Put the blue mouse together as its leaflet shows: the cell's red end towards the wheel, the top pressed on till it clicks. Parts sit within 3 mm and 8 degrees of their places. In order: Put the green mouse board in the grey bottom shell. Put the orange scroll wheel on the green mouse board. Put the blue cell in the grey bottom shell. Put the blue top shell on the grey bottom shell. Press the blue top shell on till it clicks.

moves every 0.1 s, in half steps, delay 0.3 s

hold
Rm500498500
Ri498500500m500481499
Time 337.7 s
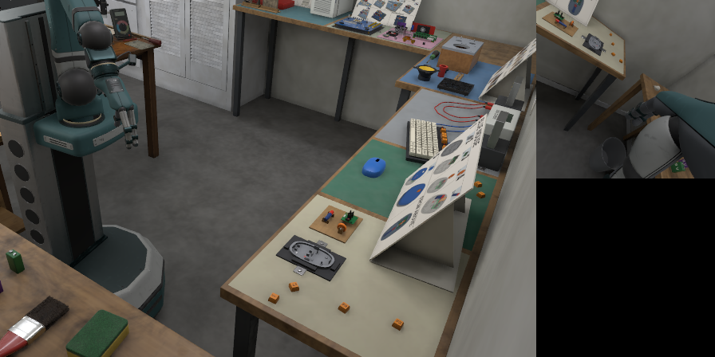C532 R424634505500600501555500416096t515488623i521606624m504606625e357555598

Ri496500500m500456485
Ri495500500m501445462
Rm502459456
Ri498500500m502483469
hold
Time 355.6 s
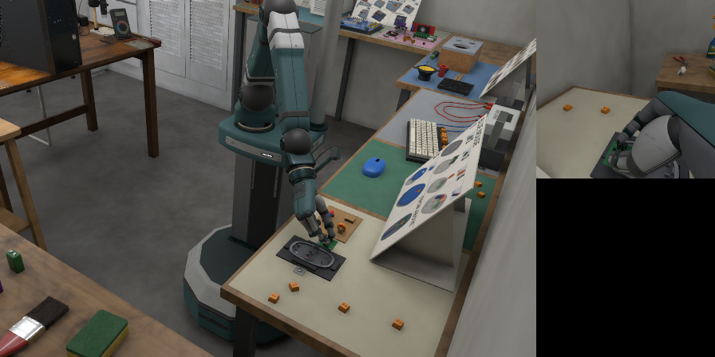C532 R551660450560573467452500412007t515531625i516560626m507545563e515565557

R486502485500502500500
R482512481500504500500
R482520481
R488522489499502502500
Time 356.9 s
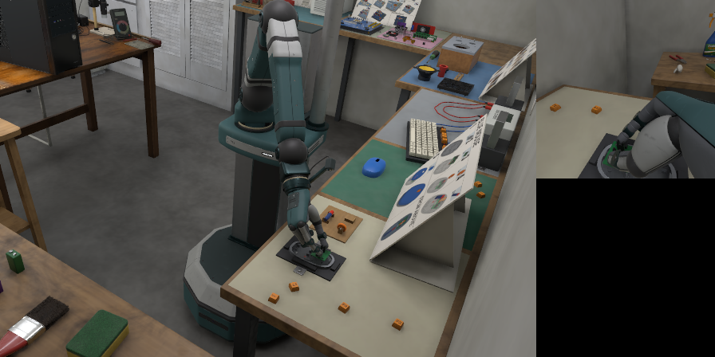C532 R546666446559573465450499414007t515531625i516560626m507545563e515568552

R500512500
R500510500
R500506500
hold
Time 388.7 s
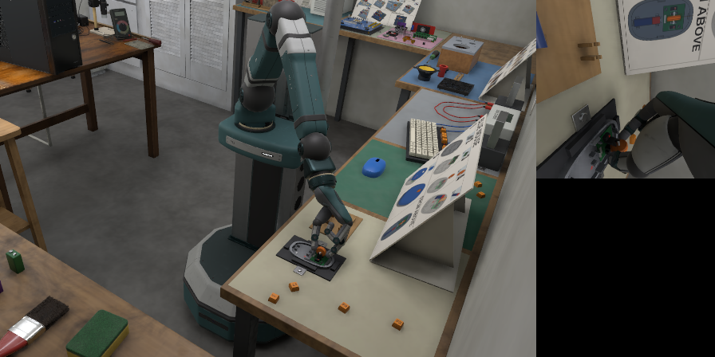C532 R548668447463573442589509454009t515530624i516565625m506545562e520568552

R499502502
R500502500
hold
hold
R500500500t501504499i500496499
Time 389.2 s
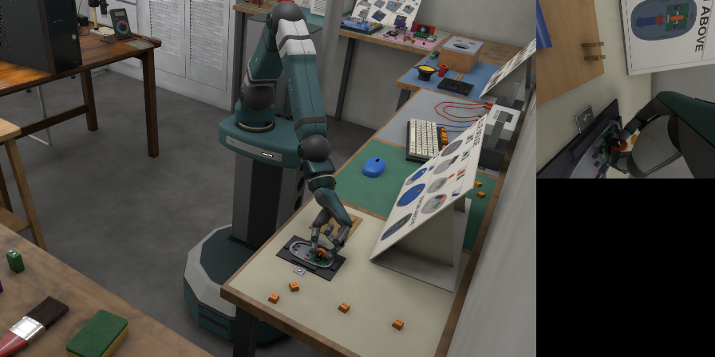C532 R548669447463572442589509454009t515531624i516565625m506545562e520569552

R500498500t501500500i500500501
Rt500498500i500502500
R500494500t500496500i501504500
R500484500t500496500
R499474502i500502500m500500501
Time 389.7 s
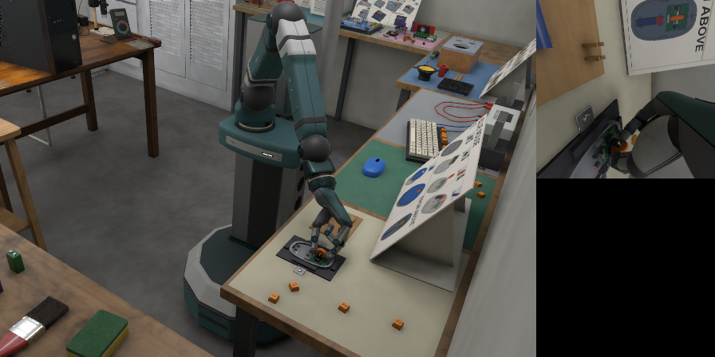C532 R548668447463573442589509454011t515530624i515566626m506545562e520569552

R501470508501502498500t500498500m500499506
R504472515505502496500
R507482530511502496500m500500506
R510494547515504496500m500500506
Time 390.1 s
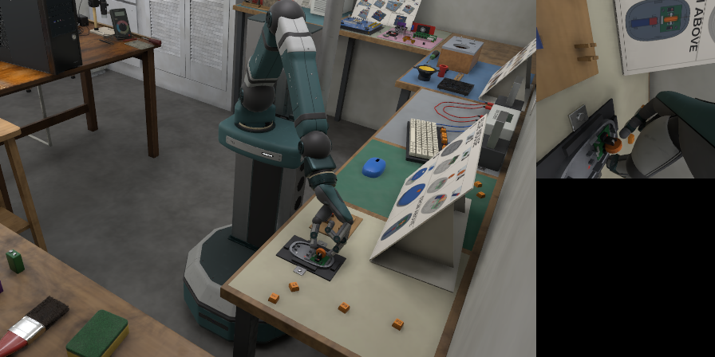C532 R548665447463573442589509454016t515526624i516569626m506545563e519567555

R513500567522506494500m500500502
R516502579528510493500m500500502
R516502586530512493500m500500502
R513504590529512494500
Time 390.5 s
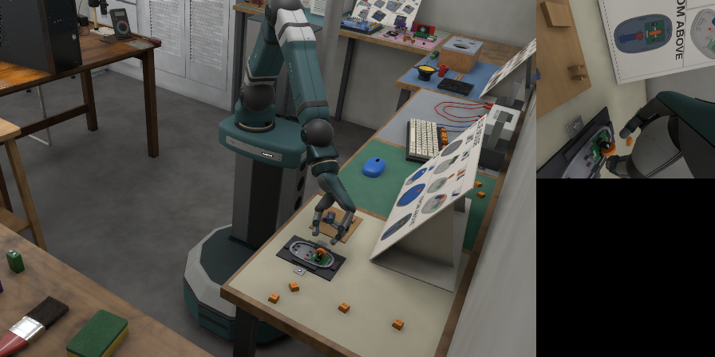C532 R550662456464579450588510453016t515525624i516569626m506544571e518563561

R510504580525510496500m500500502
R507504565522510497500
R505502546517508498500i499500500
R503502530511504498500
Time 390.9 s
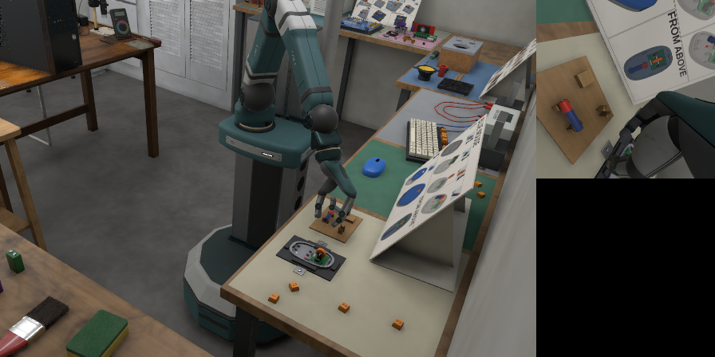C532 R553663475465589470584516449016t515525624i516569626m506544573e517559570

R502500514507502500500
R502500504
hold
hold
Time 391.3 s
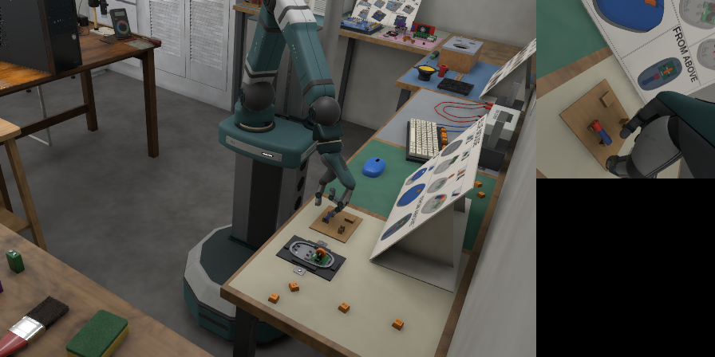C532 R554664484465592481582520446016t515525624i515569626m506543574e517558573

R506508502t500505500i500493500
R512520504500498500500
R515526504500496500500
R514526505t501503500i501495499
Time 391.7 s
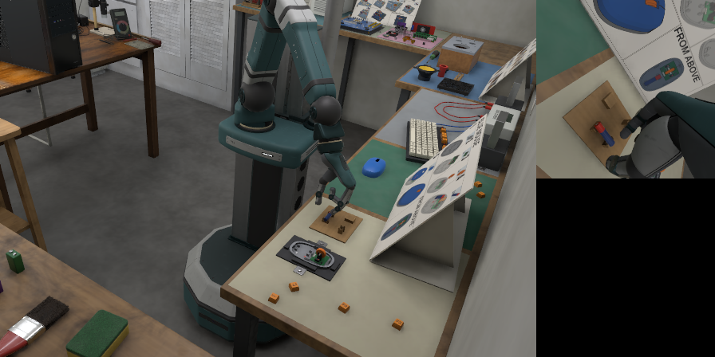C532 R554664484465592482582521446016t515525624i515569626m506543574e517558572

R509522504498498499500i500499499
R505518504t500501500
R503510502
hold
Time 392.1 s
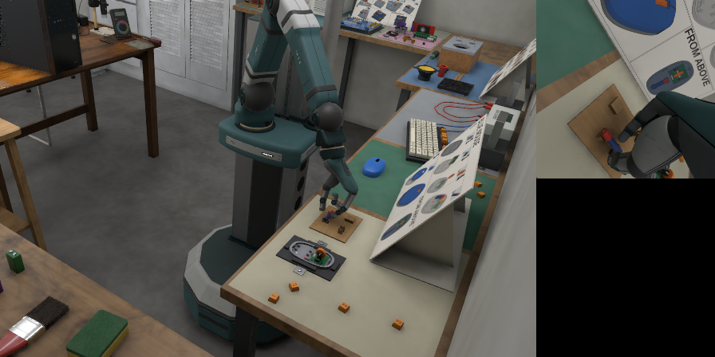C532 R557669485465592481583521448007t515530624i516561625m506544574e519560570

hold
hold
R500500500t500505500i500497501
hold
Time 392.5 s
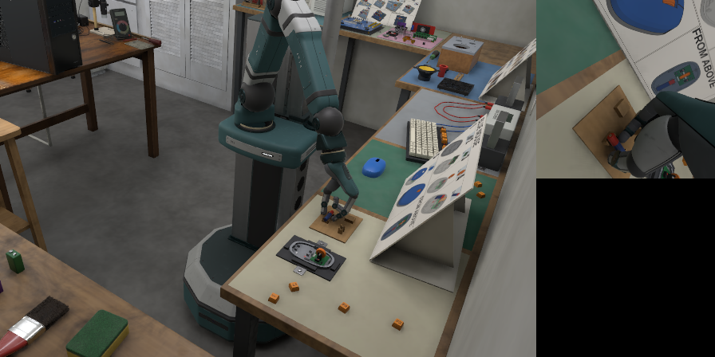C532 R558671486466592481583520448007t515531624i515562625m506544574e520560569

Rt500505500i500496500
Rt500505500i501493500
Rt500499500
Rt500502499i500497499
Rt501507498i501494497m500500498
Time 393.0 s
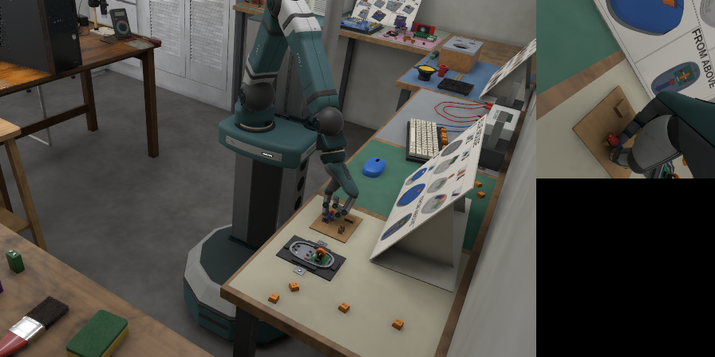C532 R558671486466592481583520448000t515535625i516558626m506544574e520560569

Rt501509497m500500497
Rt501510498i501494498m500500497
Ri501493498m500500497
R500492500t501508498m500500497
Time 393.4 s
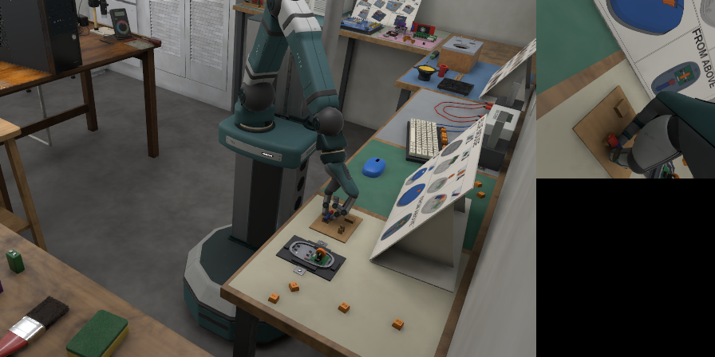C532 R558671486466592481583520448000t515536624i516557626m506544572e520560569

R500482500m500500497
R500468497501502498500
R498458493501508496500m500500497
R494460488502516491500
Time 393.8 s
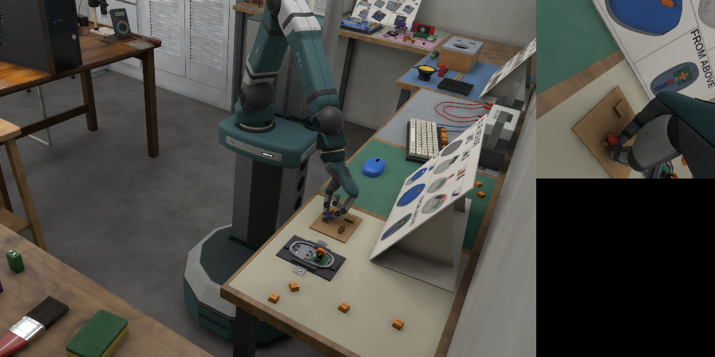C532 R558669486466592481583520448000t515537625i516557626m507544569e519560570

R489472482501524486500
R486484472500536480500m500501498
R482494464502546474500
R475498459501554468500
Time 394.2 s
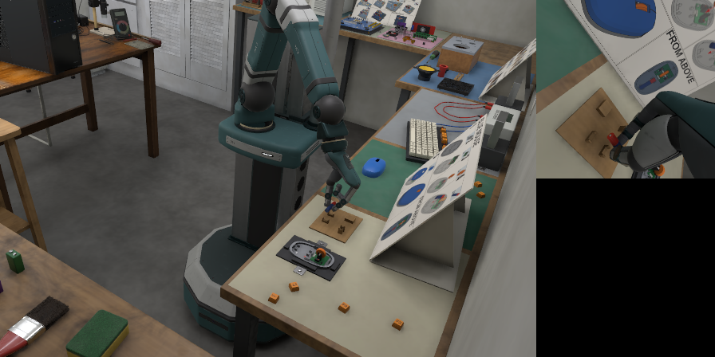C532 R557661483470594485578516439000t515537625i516557626m507544566e517558573

R471500456499558464500
R466500455500562460500
R465500454499562457500
R465500454499560457500
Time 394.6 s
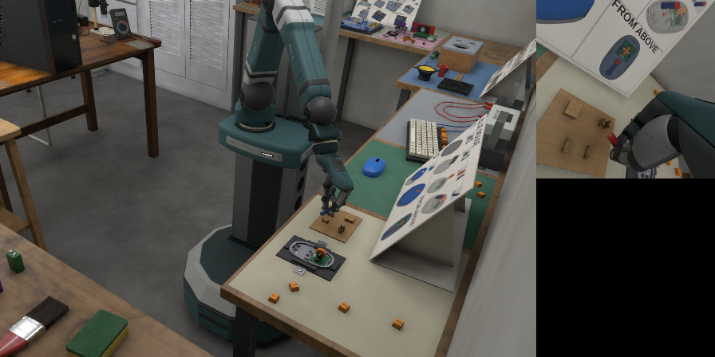C532 R553661475488599494550501413000t515537625i516557626m507545565e516559570

R462502454498558456500
R459502455496558455500
R458502459496556452500
R459504462496554455500
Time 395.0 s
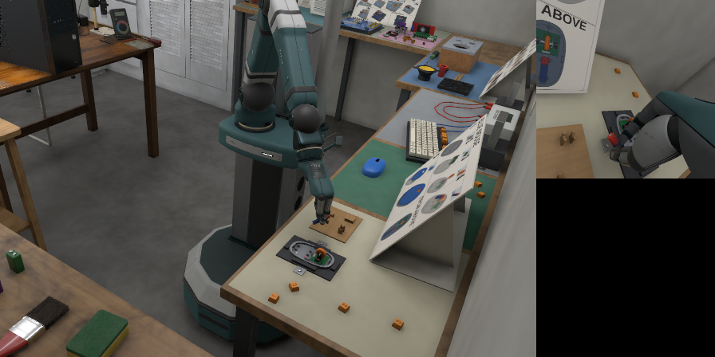C532 R547661465519598493504492400000t515537625i516557626m507545565e514560566

R461504466497546458500
R469506472496538465500
R475514479496528472500
R481520486496520482500
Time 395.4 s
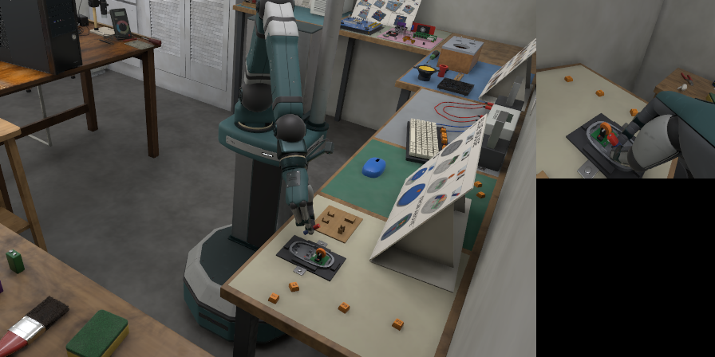C532 R540661456545587477463495407000t515537625i516557626m507545565e512562562

R487522490498510489500
R494518495498504496500
R497510498498502499500
hold
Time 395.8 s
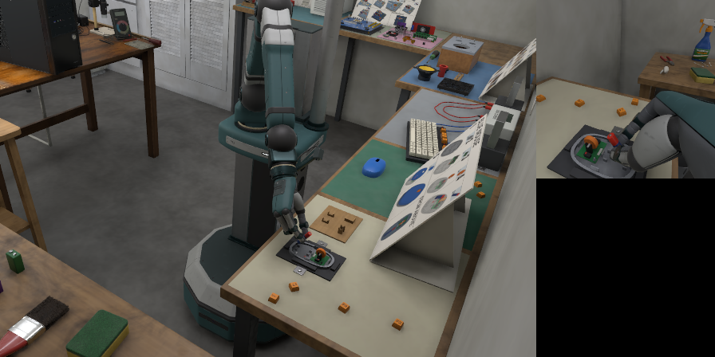C532 R536665452553578468448500414000t515537625i516557626m507545565e511564558

hold
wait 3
R499498502
hold
hold
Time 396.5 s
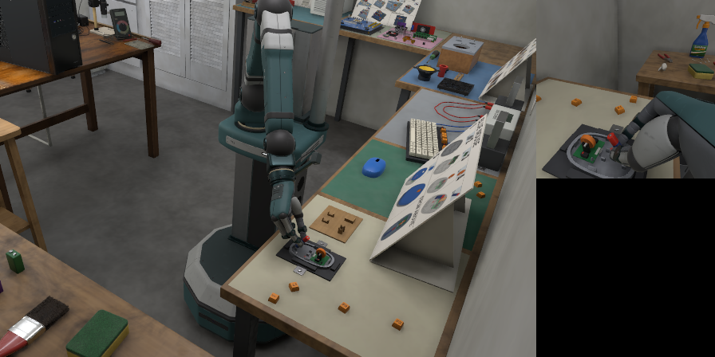C532 R536666452554578467448500415000t515537625i516557626m507545565e511565557

hold
R499502502
R499506504498502496500
R501510506498504493500
R499512504
R500510500498500499500
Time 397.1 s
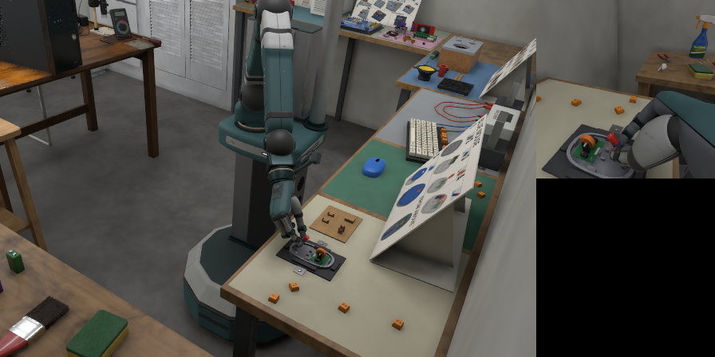C532 R536666452554577467447500415000t515537625i516557626m507545565e511564557

R502506497498500499500
R505504496
R507504498
R507506498
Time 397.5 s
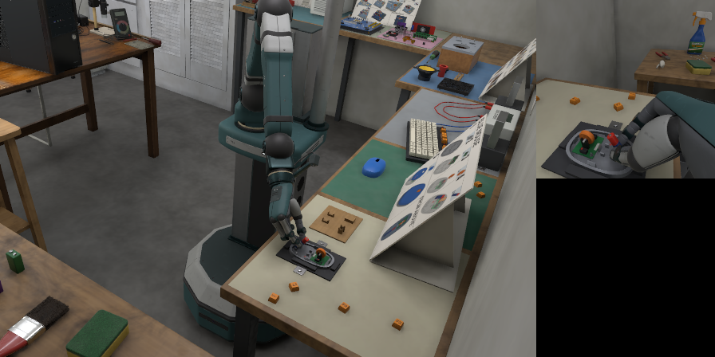C532 R536668453555576465446500416000t515537625i516557626m507545565e512565555

R505506496
R504506498500500500500t500505499i501494498
R500506500t500504499m500499501
R496508502m500499502
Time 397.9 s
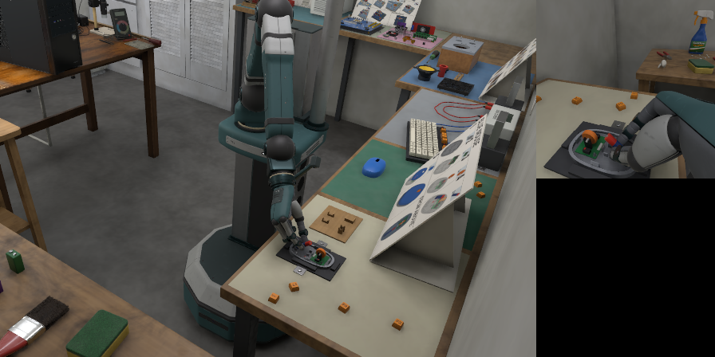C532 R537669452556575465446500416000t516537625i516557626m507545565e512566554

R496510502
R498510503t500505498i501497499m500500502
hold
R500500500t498506498i500495498
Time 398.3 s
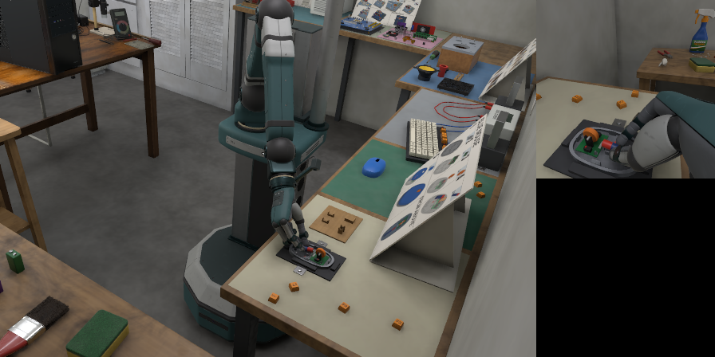C532 R537670452556575465446500416000t516536625i516555625m507544566e512566553

hold
Rt498505499m500500499
Ri501495499
hold
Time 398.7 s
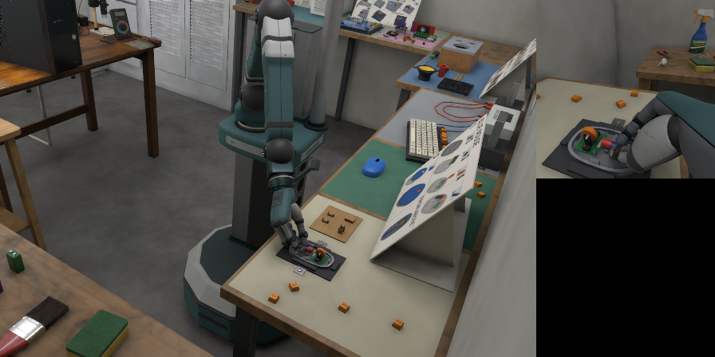C532 R537670452556575465446500416000t516537624i516556625m507544568e512566554

hold
Rt500506498i501494498
R497502500t500507498i501493498m500500499
R494504501
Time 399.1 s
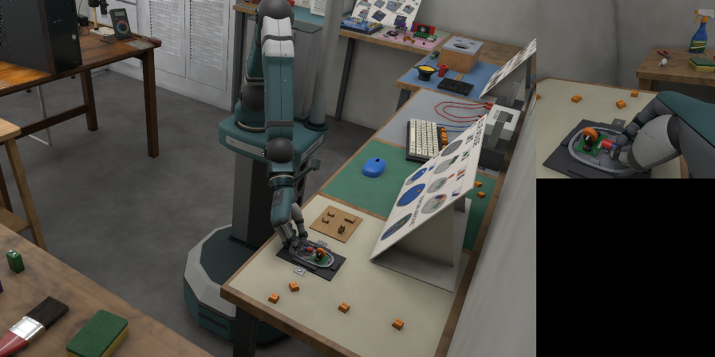C532 R537670452556575465446500416000t516537625i516556626m507544567e512566554

Rt499507498m500500498
R497504500m500500499
R498506499
R498508499t499505498
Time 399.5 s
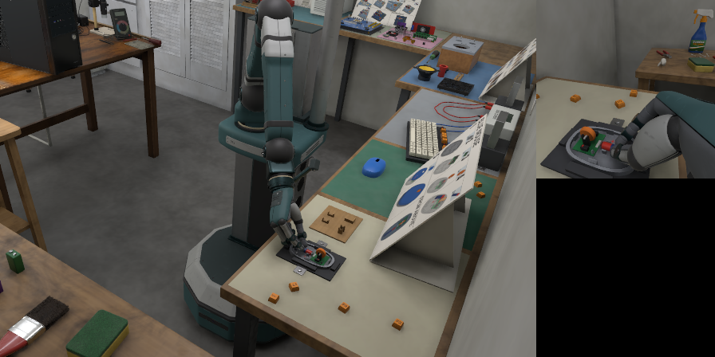C532 R536670452555575464446500416000t516539624i517553625m507544565e512566554

hold
hold
Rt499503499i500498499
R499504502t500501500i500499500
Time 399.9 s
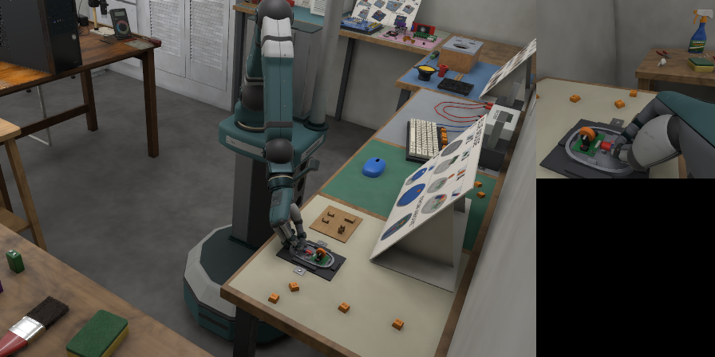C532 R536671452555575464446500416000t517539624i517552625m507544565e512567553

Rt500498500i500502500
R500500500t500496500i500504500
R500488500t499490500i499511500m500500502
R499474504t498484500i498517500m500498504
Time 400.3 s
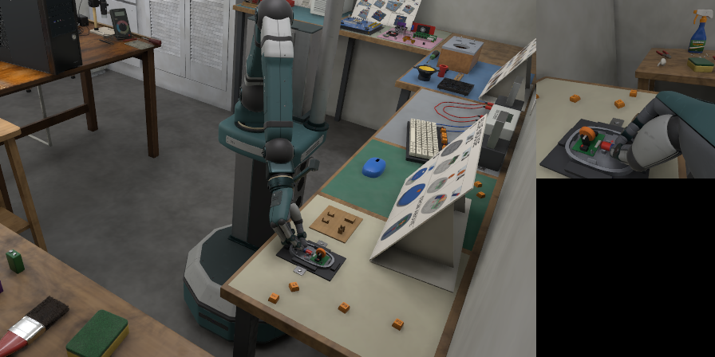C532 R536671452555575464446500416000t517538624i517553625m507544565e512566553

R500464517t499490500i499513500m500498504
R502466531t499495500i499506500m500498504
R503474537m499501505
R503482532500498500500
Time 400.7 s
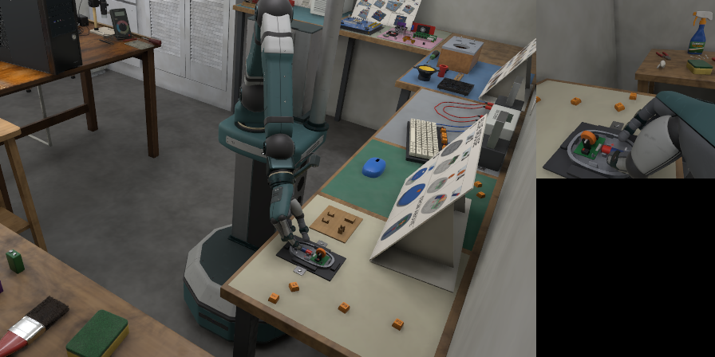C532 R536666454555575465446500416015t516525624i516568625m507543569e511564558

R503490520m500501503
hold
hold
hold
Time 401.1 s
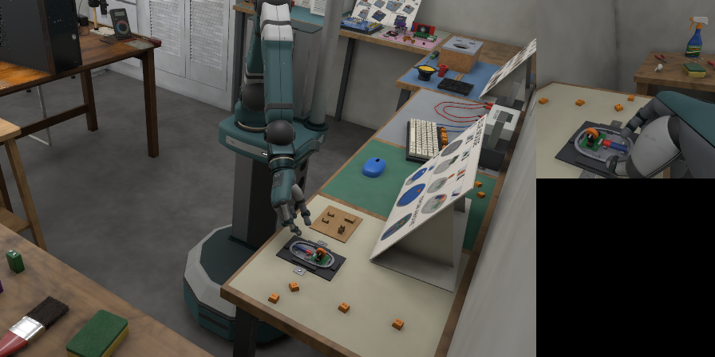C532 R537662461556575465447500415017t515524624i515570625m506543573e511561565

R516500509500494503500t500492500i500507500
R533500519500488507500t500480500i500519500
R549500529502480511500t500479500i500521500
R563498536502474514500t500485500
R579498551500468517500i500506500
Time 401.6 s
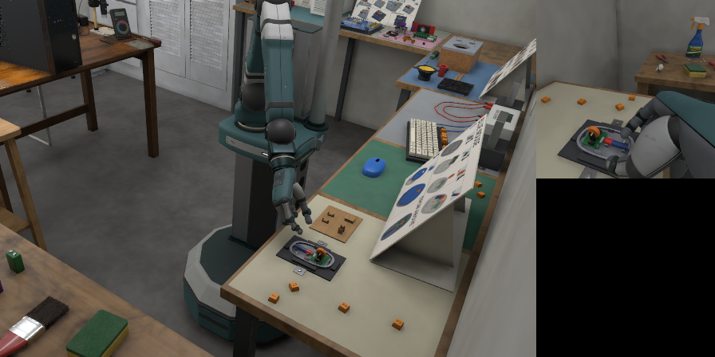C532 R539662462556576467449499414023t515521624i515573625m507543574e511560566

R591498565499460522500
R597498577498456523500
R600498584498452523500
R598498590497452525500
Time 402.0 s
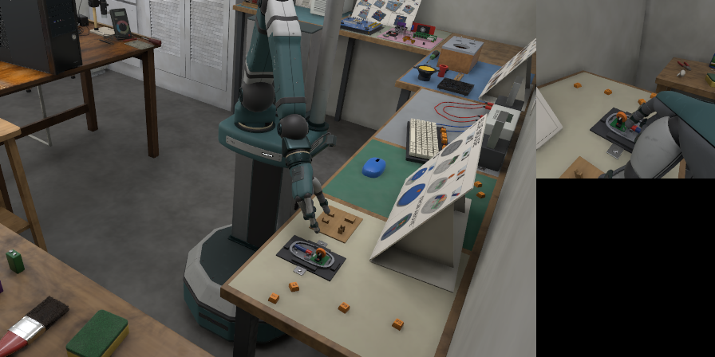C532 R553662471552583478469495405050t515502624i515592625m507543574e514559571

R593498596497450525500
R588498603495448524500
R583498609493448522500
R577500614492446524500
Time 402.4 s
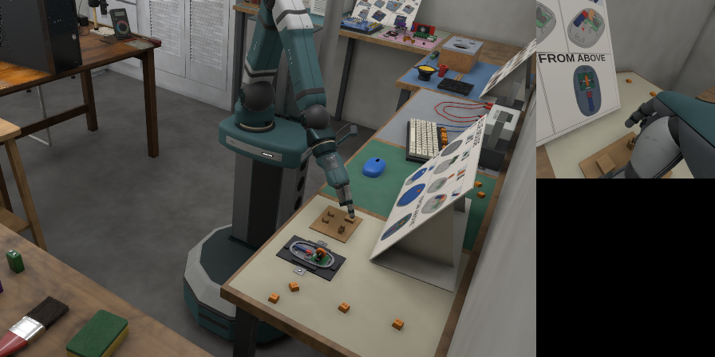C532 R573662490540591493506490401051t515502624i515592625m507543574e517557578

R572500618491444523500
R564500622489442522500
R556500626489442522500
R546500626489442522500
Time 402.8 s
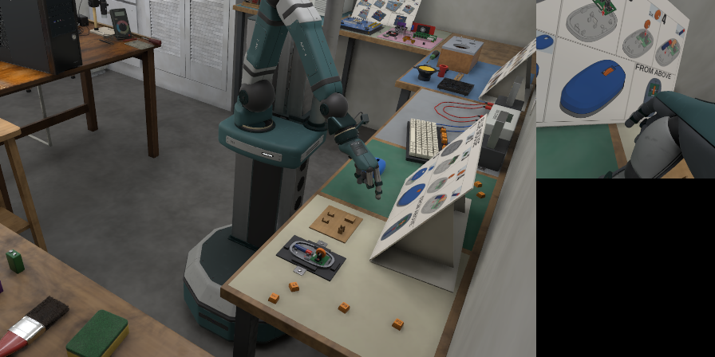C532 R588662512524597500546489412051t515502624i515592625m507543574e516555586

R538500623488444519500
R529500606489452514500
R520500590492460511500
R513500570494470508500
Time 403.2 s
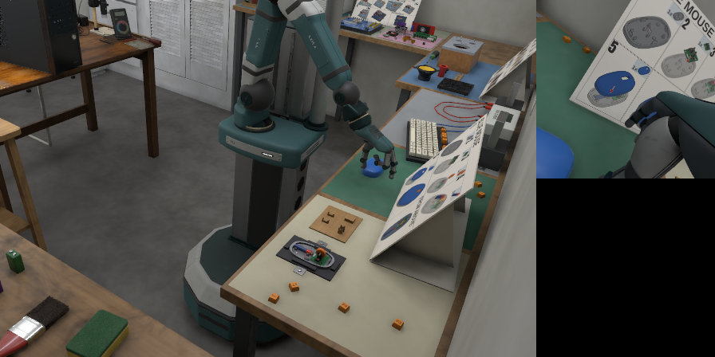C532 R598662537507600497580492440051t515502624i515592625m507543574e514554592

R507500550495478506500
R506500529
hold
hold
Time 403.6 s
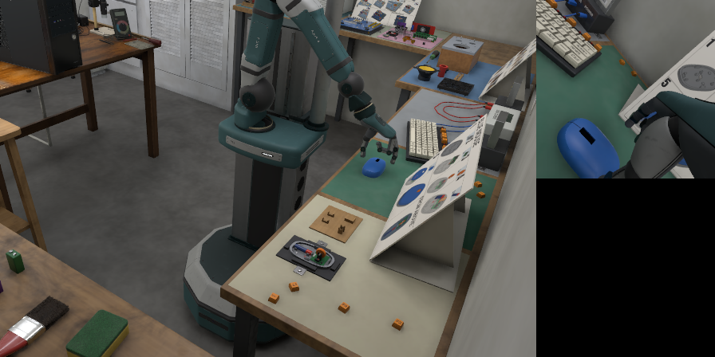C532 R600662553501600491593496465051t515502624i515592625m507543574e511554595

R502500504500500500500
hold
hold
hold
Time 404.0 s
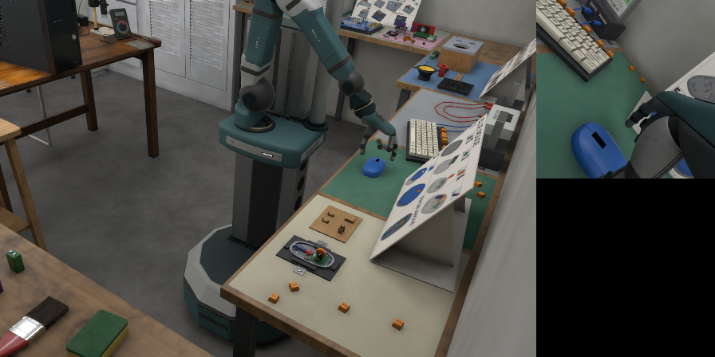C532 R601662555500600491594497467051t515502624i515592625m507543574e511554595

R501500498
hold
hold
hold
R499512502496494502500
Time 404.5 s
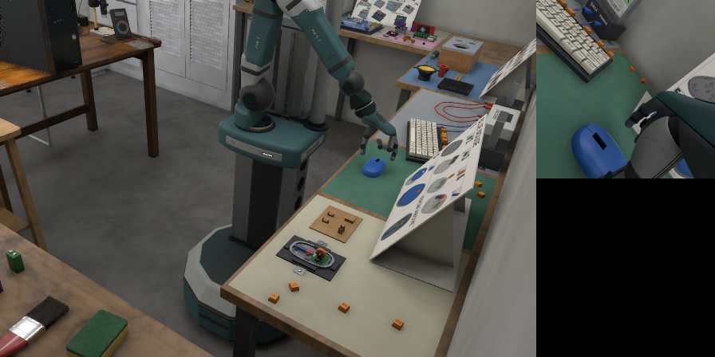C532 R601662555500600491595497467051t515502624i515592625m507543574e512554595

R499524502492488504500
R500532500492488504500
R500532500494492501500
R499530502
R499524502
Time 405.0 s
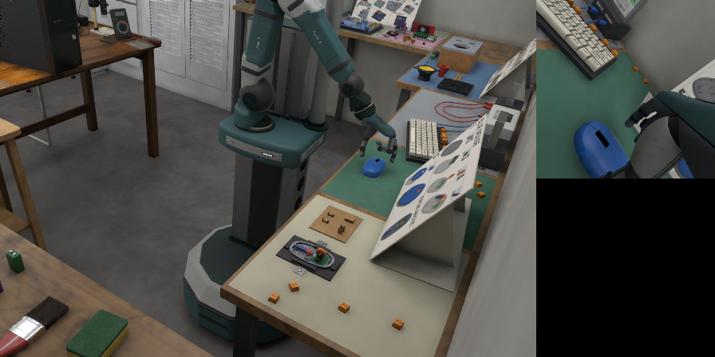C532 R601666555499599487596497473051t515502624i515592625m507543574e515554594

R500514500
hold
hold
hold
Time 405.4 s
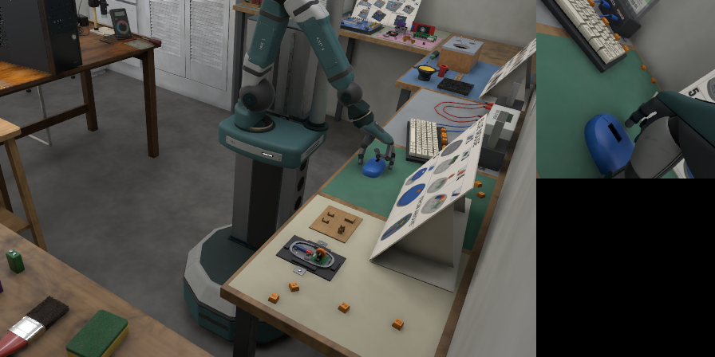C532 R601672556499599485597497475051t515502624i515592625m507543574e519555592

hold
Rt500506500i500494500
hold
Ri500495500
Rt500505500i500494500
Rt500505500
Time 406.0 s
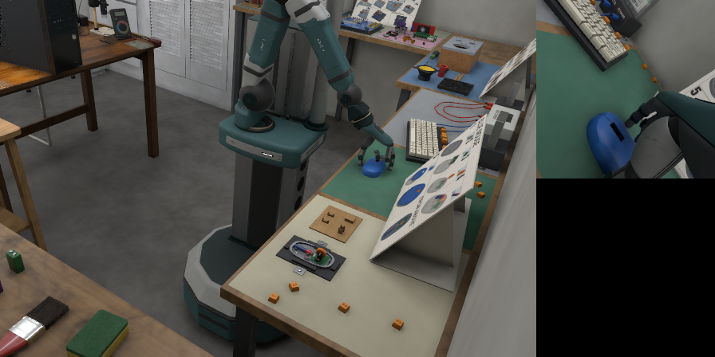C532 R601672556499599485597497475046t515504624i515589625m507543574e519555592

Ri500495500
Rt500502500i500498500
Rt500505500i500495500m500500498
Rm500500497
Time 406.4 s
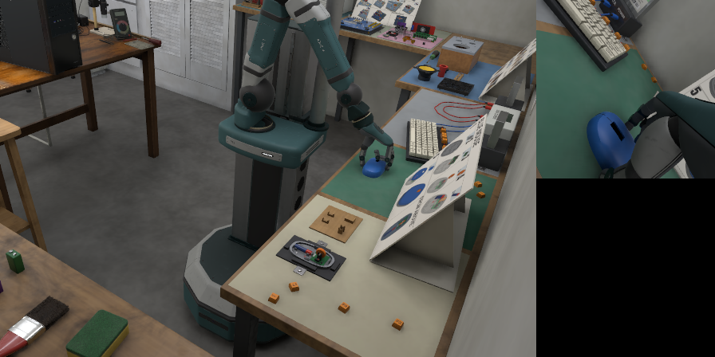C532 R601672556499599485597497475039t515509624i515583625m507543574e519555592

Ri501494500m500500497
Rt501505500m500500497
R501500498506506499500m500500497
R502500497510514497500t501506500m500500497
R505500494516522495500
R506500492520532493500m500501498
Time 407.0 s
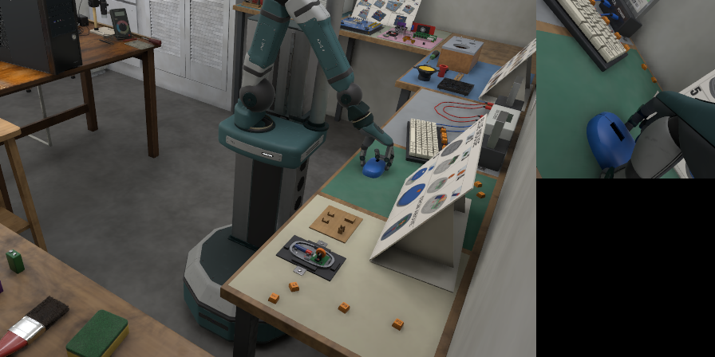C532 R601672556499599486597497474038t515509624i515582625m507543570e519555592

R507500490526540489500
R506500489529544484500
R506502489528548479500
R504502491528548476500
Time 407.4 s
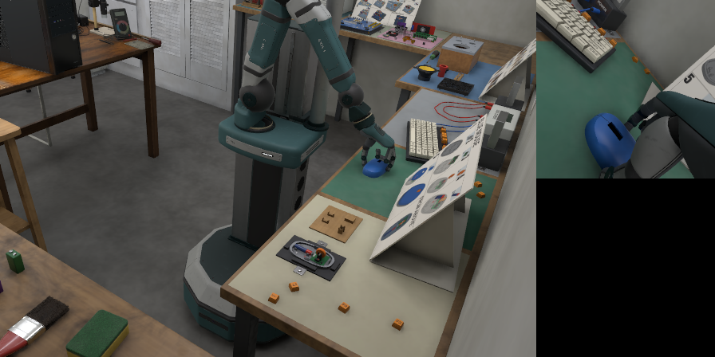C532 R603672555503600499590497456038t515510624i516582625m507544567e520555591

R504502491527544473500
R504504491524542471500
R504504491521536471500
R505504494516528475500
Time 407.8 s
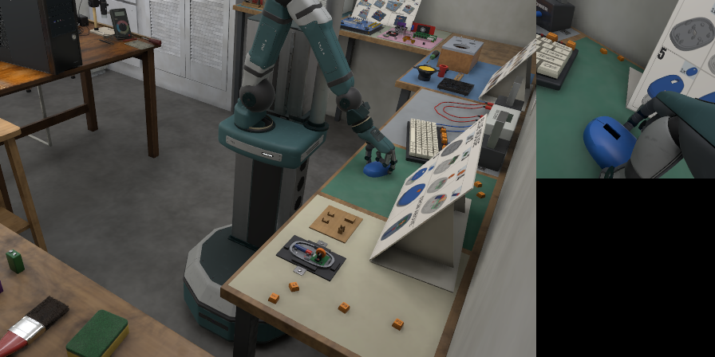C532 R605672553522596517568497427038t515510624i516582625m507544567e521556590

R504502495512520481500
R502500497507512488500
R501494498500500500500
R503486500493490510500
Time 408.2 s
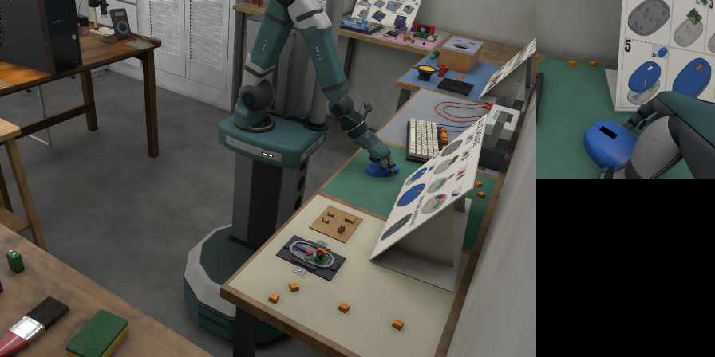C532 R607672552545586522547498412038t515510624i516582625m507544567e523556588

R504478501490486513500
R502472501493488512500
R500462500496492509500
R495454496
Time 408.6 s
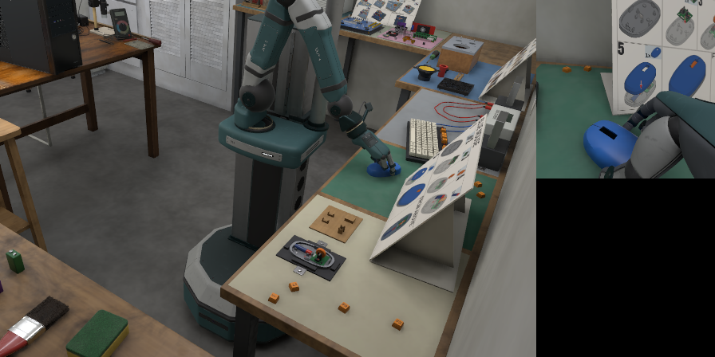C532 R607670552544587522549497413038t515510624i516582625m507544567e521556589

R484458488499504502500
R471470479500508500500
R463486465500514500500
R461496449500518500500
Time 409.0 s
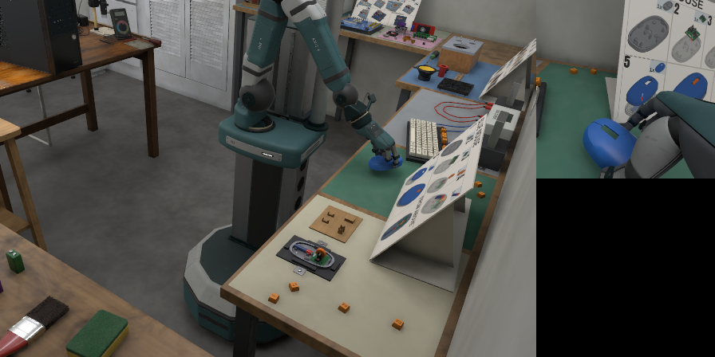C532 R606662551538590521552497415038t515510624i516582625m507544567e513554594

R463500423500522500500
R465502399499526502500
R465502387499528502500
R459502380499528502500
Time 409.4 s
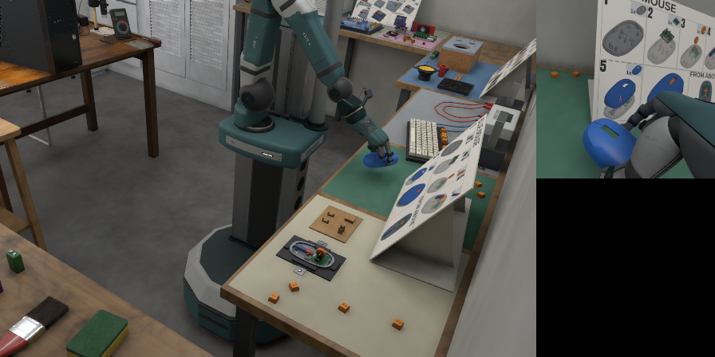C532 R599659542541590517543498410038t515510624i516582625m507544567e510554595

R452500380499528502500
R445502379500528500500
R437502381498528499500
R430500386497528500500
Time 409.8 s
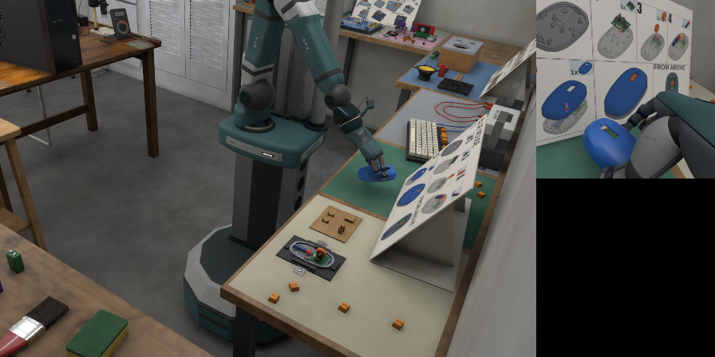C532 R592659519543590509524498403038t515510624i516582625m507544567e515555587

R422500390499526502500
R417502394499526502500
R412502397497526500500
R408500402497526500500
